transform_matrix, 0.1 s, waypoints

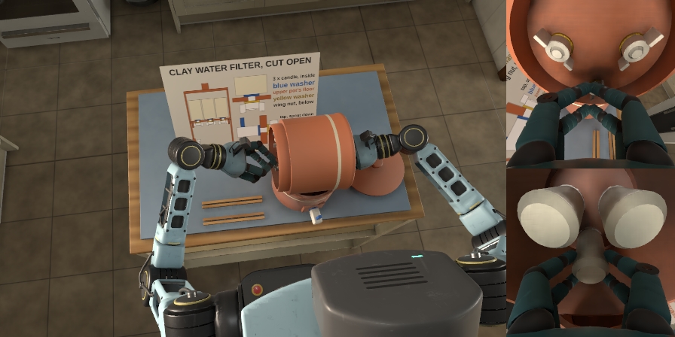R 415 -78 1030, -3 97 -24, 100 0 -10, 35, tips 18 -26 130, 19 25 131, -19 24 130, -19 -24 130. L 422 60 1036, -4 -85 -52, -99 -1 10, 0, tips 19 5 128, 19 -6 127, -19 -6 128, -19 4 127. Base. Camera 110 136 1941, 32 -4 -95, -13 -99 0
right matrix: 0.095 0.995 -0.028 0.415 0.243 0.004 0.970 -0.078 0.965 -0.099 -0.242 1.030; gripper: 0.035; thumb: 0.018 -0.026 0.130; index: 0.019 0.025 0.131; middle: -0.019 0.024 0.130; ring: -0.019 -0.024 0.130
left matrix: 0.091 -0.995 -0.043 0.422 -0.524 -0.011 -0.852 0.060 0.847 0.100 -0.523 1.036; gripper: 0.000; thumb: 0.019 0.005 0.128; index: 0.019 -0.006 0.127; middle: -0.019 -0.006 0.128; ring: -0.019 0.004 0.127
base: 0.000 0.000 0.000

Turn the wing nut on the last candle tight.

right matrix: 0.097 0.995 -0.027 0.415 0.243 0.003 0.970 -0.077 0.965 -0.100 -0.242 1.031; gripper: 0.021; thumb: 0.017 -0.002 0.122; index: 0.024 -0.011 0.113; middle: -0.015 -0.010 0.114; ring: -0.015 0.011 0.113
left matrix: 0.084 -0.996 -0.043 0.415 -0.532 -0.009 -0.847 0.060 0.843 0.094 -0.530 1.037; thumb: 0.019 0.000 0.125; index: 0.019 0.006 0.120; middle: -0.019 0.006 0.121; ring: -0.019 -0.007 0.120
